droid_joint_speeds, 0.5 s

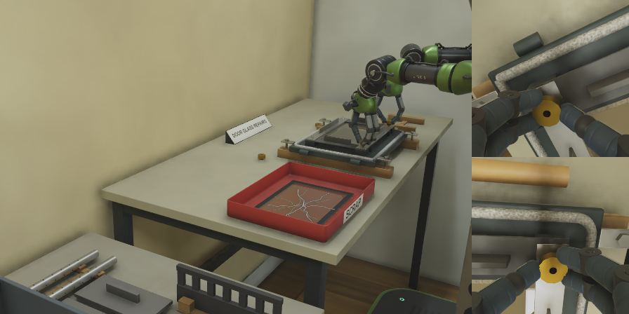R joints -21 -34 122 -8 -53 -166, 284 -154 98, -8 -1 -100, -98 -17 8, 13, tips 0 -16 144, 12 14 145, -12 16 145. L joints -19 -34 122 8 -53 166, 281 141 97, -7 4 -100, 86 -50 -8, 13, tips 0 15 144, 12 -15 145, -12 -16 145. Torso joints 815. Base. Camera -204 1729 578, 48 -81 -32, -86 -52 2

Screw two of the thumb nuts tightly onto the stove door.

[-0.50, 0.14, -0.10, -1.03, -0.96, 2.28, 1.00, 0.000, -0.003, 0.001, 0.000, 0.000, 0.000, 0.000, 0.003, 0.000, 0.50, 0.15, -0.10, 1.05, -0.98, -2.30, 1.00, 0.000, 0.000, 0.000, 0.000, -0.005, 0.001, 0.000, -0.003, 0.002, -0.001, 0.000, 0.000, 0.000]
